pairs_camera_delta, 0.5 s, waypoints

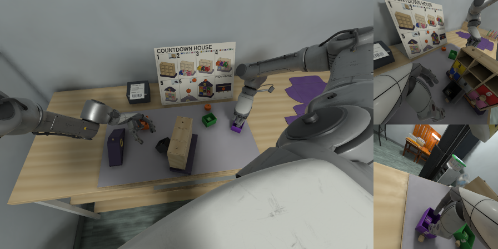R 261 -13 856, -2 56 83, -44 74 -51, 14, tips 15 29 134, 16 72 135, 7 47 73, -11 45 65. L -178 48 773, 50 79 35, -44 58 -69, 64, tips 12 -10 134, 26 -90 135, 6 -90 135, -11 -43 71. Base. Head -33 55. Camera 757, 0 -57 -82

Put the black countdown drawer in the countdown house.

R: position x=-1 y=+0 z=+0 grip=+2 thumb thumb_x=+0 thumb_y=-1 thumb_z=+0 index index_x=+0 index_y=+0 index_z=+0 middle middle_x=+0 middle_y=+0 middle_z=+0 ring ring_x=+0 ring_y=+0 ring_z=+0 | L: position x=+26 y=+17 z=+12 rotation rx=-13.0 ry=+4.3 rz=-19.2 grip=+1 thumb thumb_x=+0 thumb_y=+0 thumb_z=+0 index index_x=+0 index_y=-1 index_z=+0 middle middle_x=+0 middle_y=-1 middle_z=+1 ring ring_x=+0 ring_y=+0 ring_z=+1 | base forward=+0 left=+0 turn_left=+0.0
